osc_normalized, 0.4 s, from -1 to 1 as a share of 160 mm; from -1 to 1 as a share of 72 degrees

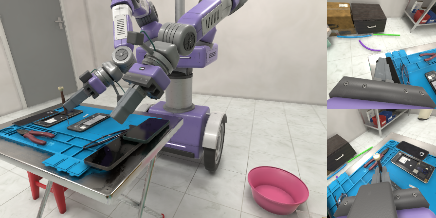R 663 -100 83, 63 -56 -54, -66 -75 0, 7. L 753 169 121, 70 -31 -64, -40 -92 0, 0. Camera 1045 421 272, -84 -42 -35, -44 90 -4

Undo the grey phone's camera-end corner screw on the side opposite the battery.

[0.006, 0.012, -0.012, -0.002, 0.002, -0.148, 1.00, 0.000, -0.001, 0.000, 0.000, 0.000, 0.000, 1.00]
